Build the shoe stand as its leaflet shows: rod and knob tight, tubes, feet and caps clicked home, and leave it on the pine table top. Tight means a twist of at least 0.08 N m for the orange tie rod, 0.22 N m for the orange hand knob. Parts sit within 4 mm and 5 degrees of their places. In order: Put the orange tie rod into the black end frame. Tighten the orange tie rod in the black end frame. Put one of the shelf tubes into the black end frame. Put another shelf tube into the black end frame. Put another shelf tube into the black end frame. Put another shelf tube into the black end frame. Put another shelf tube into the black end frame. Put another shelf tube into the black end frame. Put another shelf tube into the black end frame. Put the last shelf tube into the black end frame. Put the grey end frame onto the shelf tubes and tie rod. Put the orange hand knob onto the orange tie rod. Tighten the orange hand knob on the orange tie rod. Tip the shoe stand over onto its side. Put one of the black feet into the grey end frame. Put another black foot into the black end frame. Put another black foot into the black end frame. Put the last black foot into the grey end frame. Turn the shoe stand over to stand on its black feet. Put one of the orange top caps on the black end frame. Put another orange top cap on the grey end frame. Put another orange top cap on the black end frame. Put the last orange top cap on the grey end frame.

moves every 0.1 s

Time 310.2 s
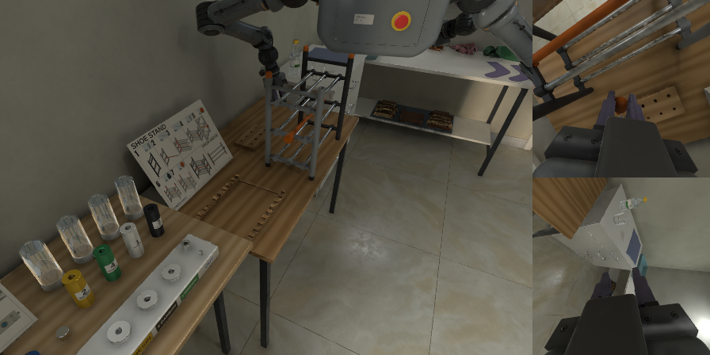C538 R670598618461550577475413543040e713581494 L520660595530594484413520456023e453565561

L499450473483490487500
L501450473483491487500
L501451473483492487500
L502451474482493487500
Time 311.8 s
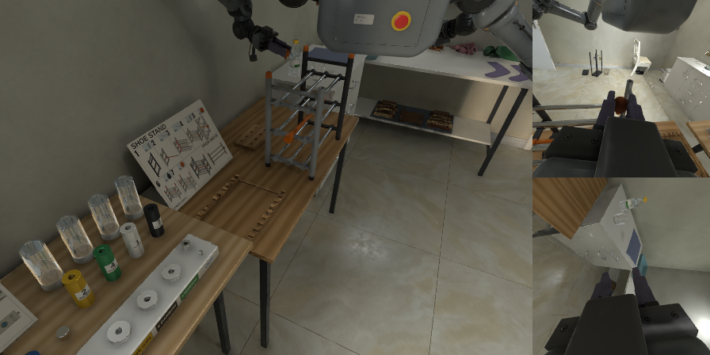C538 R670599618461550577475413543040e713581494 L523591555577523440437506422023e441519543

L500500500
B500499499
B495494492
B487484479
B479472465
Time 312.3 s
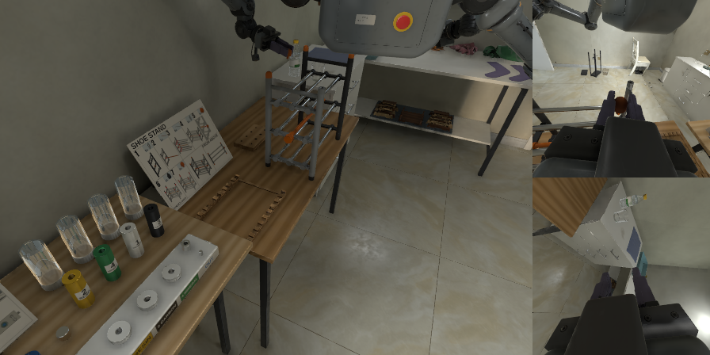C538 R675598613463550579476413544040e715581487 L526591554575523438435506424023e445519544

B472463453
B466458445
B463456442
B464456443
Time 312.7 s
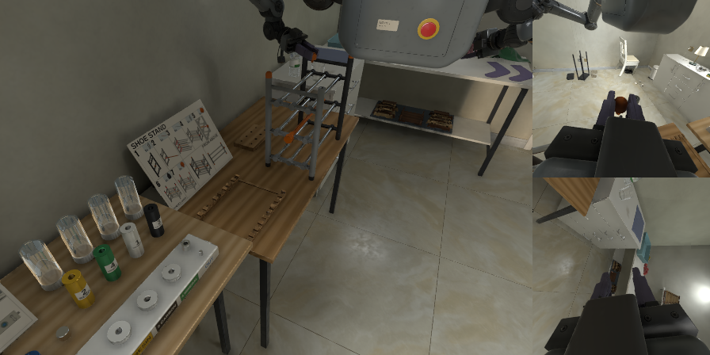C538 R706598578477550583484413547040e725581447 L549591543564523427424506436023e467519547

B468459447
B473466455
B480476467
B489487482
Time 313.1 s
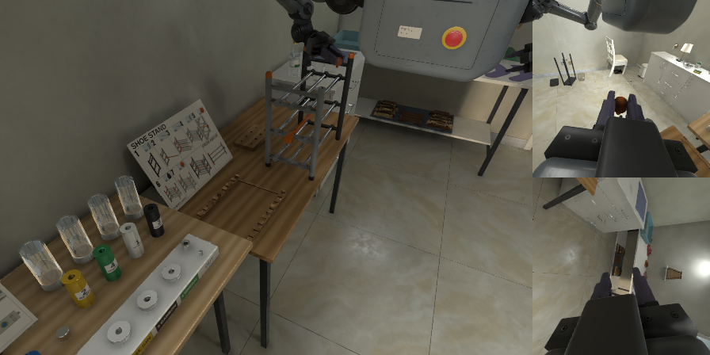C538 R727598543488550586490413549040e728581412 L568591531553523418415506447023e486519547

hold
hold
hold
hold
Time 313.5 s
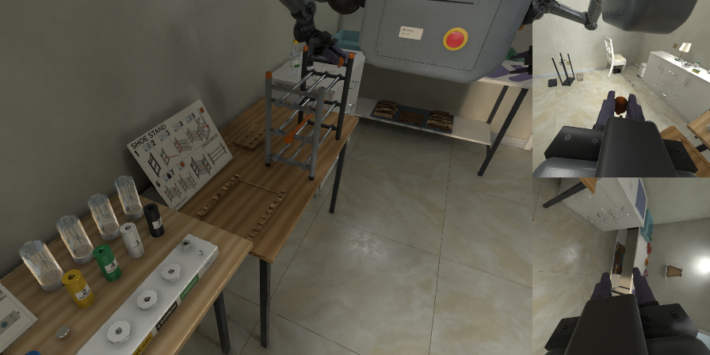C538 R728598542489550586491413549040e727581410 L568591531552523418415506447023e487519547

hold
hold
L490494489495500499500
L480490478491500498500
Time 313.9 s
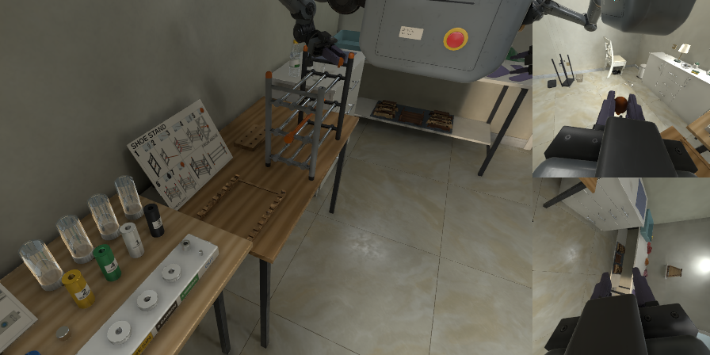C538 R728598542489550586491413549040e727581410 L566590529552520417415505447023e487517547

L472498475491500498500
L469510477492500499500
L476522484495500500500
L484529490
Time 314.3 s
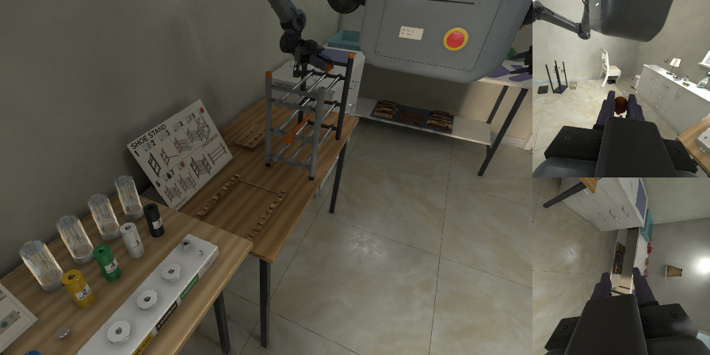C538 R728599542489550586491413549040e727581410 L554594520554510416416500446023e488516548

L492526495
L497518498500500500500
L500509500
hold
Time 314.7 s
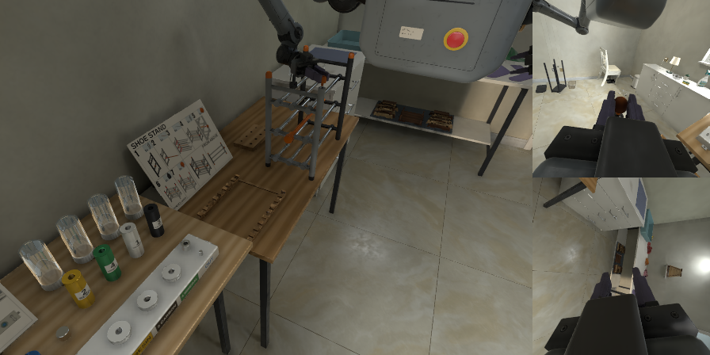C538 R728598542489550586491413549040e727581410 L552602518553509416416500446023e489523550

L500500501
hold
L500500500
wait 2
L500503500500501500500
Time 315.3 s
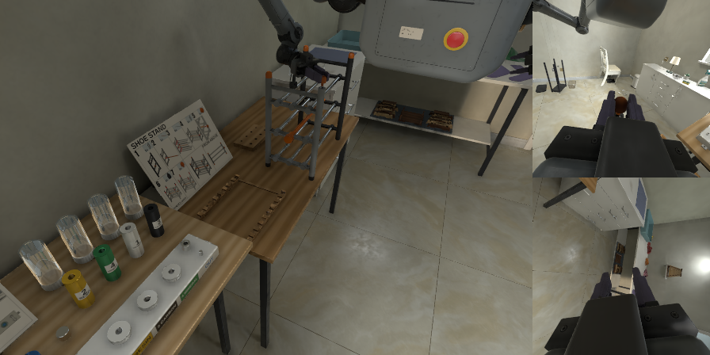C538 R728598542489550586491413549040e727581410 L552602518553509416416500446023e489523550

L500507500499501500500
L501510500
L500511500
L499513500502500500500
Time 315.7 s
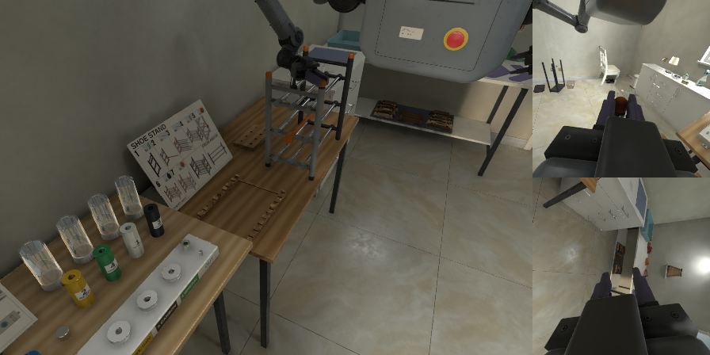C538 R728599542489550586491413549040e727581410 L552606518553508415415499447023e489528551

L499513500503501501500
L499510501
hold
hold
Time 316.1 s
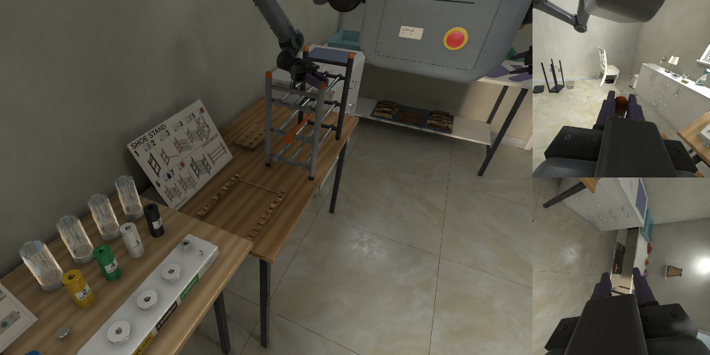C538 R728599542489550586491413549040e727581410 L552607518552508415415500448024e489531552

hold
L500504500502500501500
L500501500500500500514
L500500500
hold
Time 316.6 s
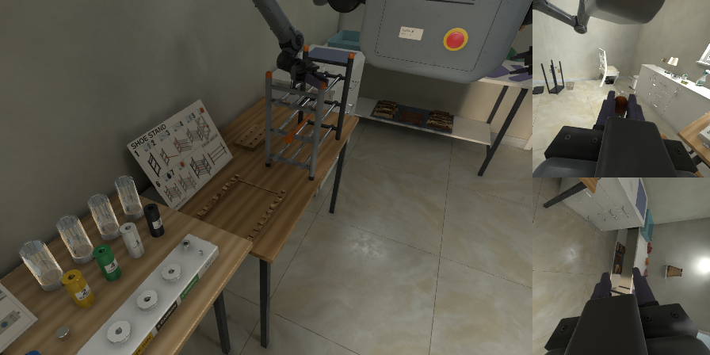C538 R728599542489550586491413549040e727581410 L552607518552507415415500448023e489531552

hold
hold
hold
hold
hold
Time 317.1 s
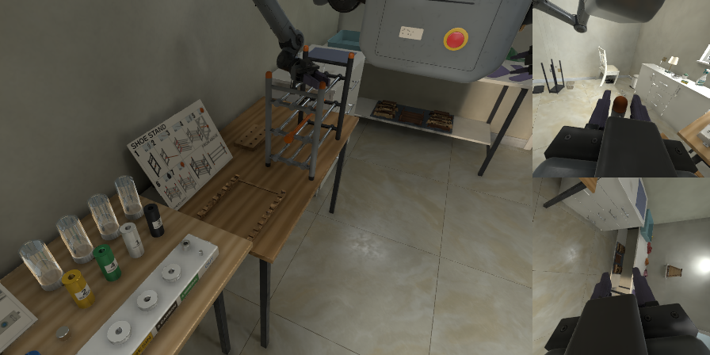C538 R728598542489550586491413549040e727581410 L552607518552508415415500448037e489531552

L498491504
L495482509500500500533
L492479512
L493480511
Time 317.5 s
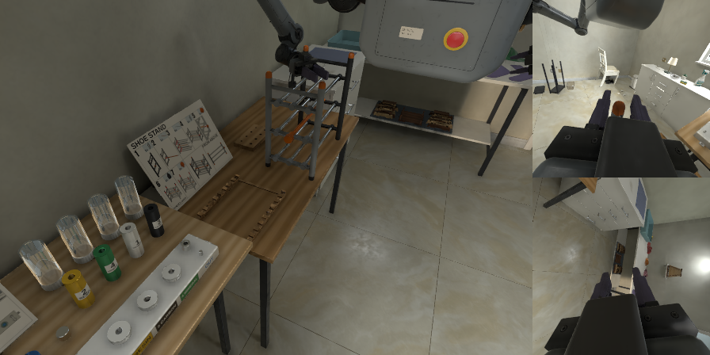C538 R728598542489550586491413549040e727581410 L550601522552508415415500448037e489525551

L496487507
hold
hold
hold
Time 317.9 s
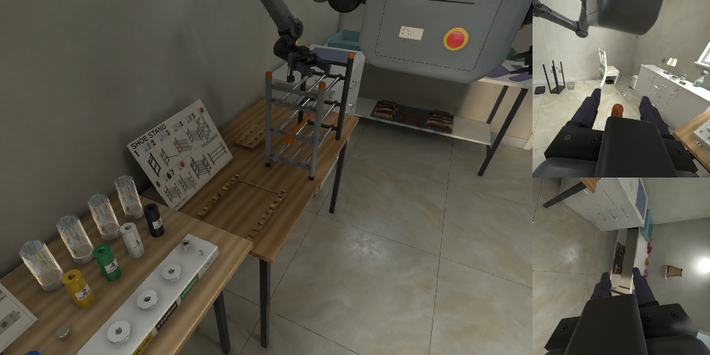C538 R728598542489550586491413549040e727581410 L549598523552508415415500448070e489523551

hold
hold
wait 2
L499498501
L496493503500499500500
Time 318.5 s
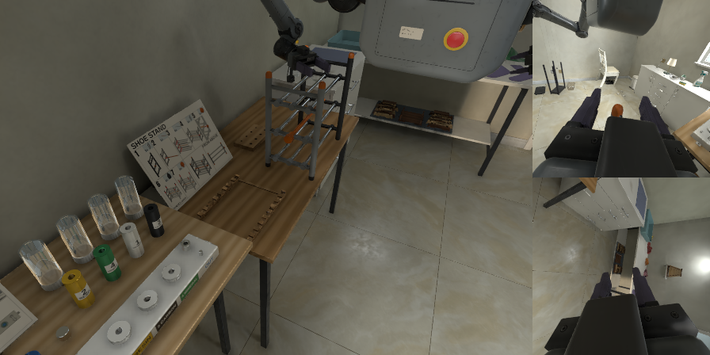C538 R728598542489550586491413549040e727581410 L549597524552508415415500447070e489523551

L492487506500498500500e503479501
L490482508501497501500e509468502
L490477510e513462504
L491474511501499500500e519461507
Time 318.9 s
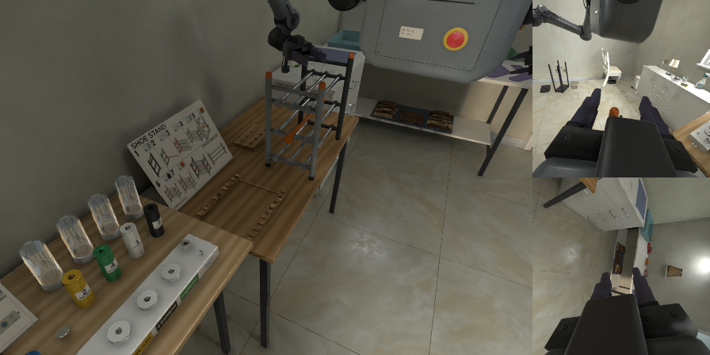C538 R728599542489550586491413549040e727581410 L545588528555509417417500445070e493510552

L494474511e524462510
L498475510499502500500e527467513
L500479508499503499500e526475513
L501486505499502499500e520483510
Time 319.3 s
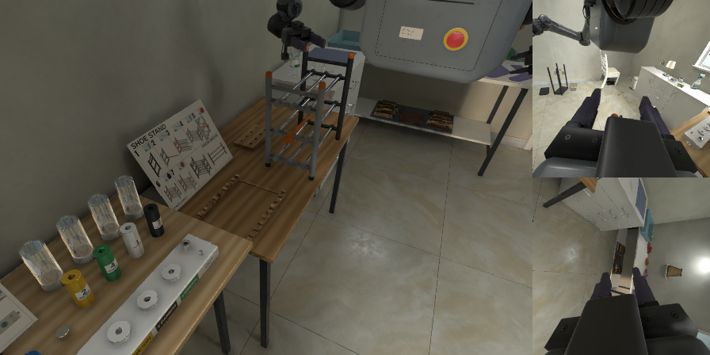C538 R728599542489550586491413549040e727581410 L544578532553509416415500447070e504496556

L501492502499501500500
hold
hold
hold
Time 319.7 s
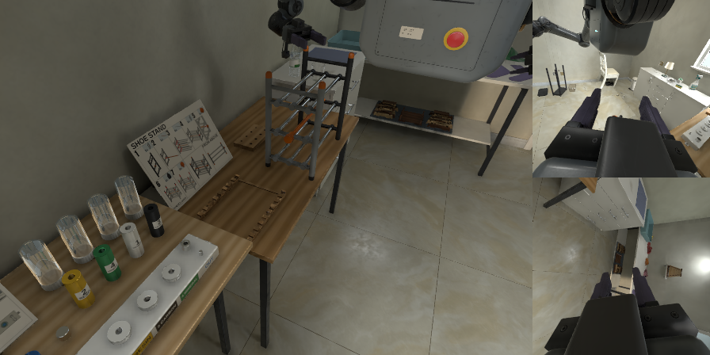C538 R728598542489550586491413549040e727581410 L544577532552508415415500447070e506493557

hold
hold
hold
hold
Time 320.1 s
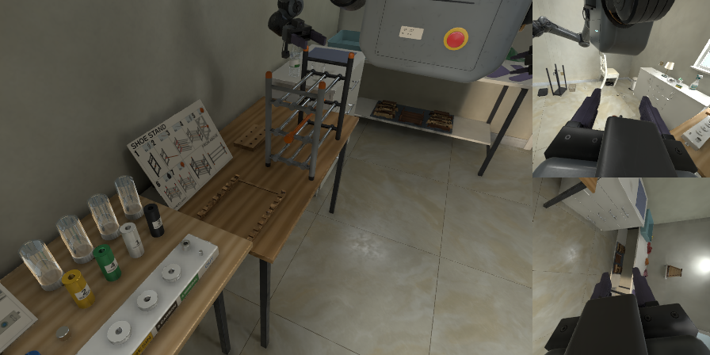C538 R728598542489550586491413549040e727581410 L544577532552508415415500447070e506493557

hold
hold
hold
hold
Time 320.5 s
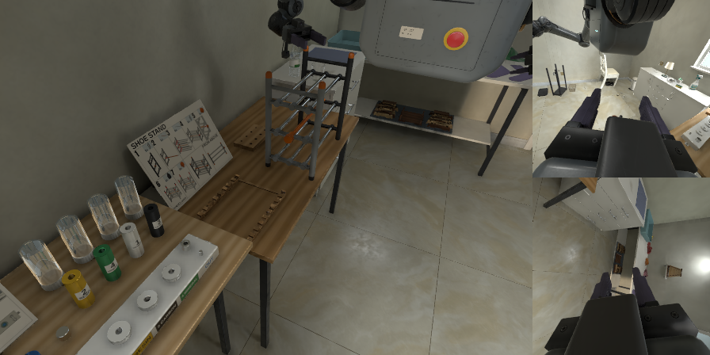C538 R728598542489550586491413549040e727581410 L544577532552508415415500447070e506493557

done
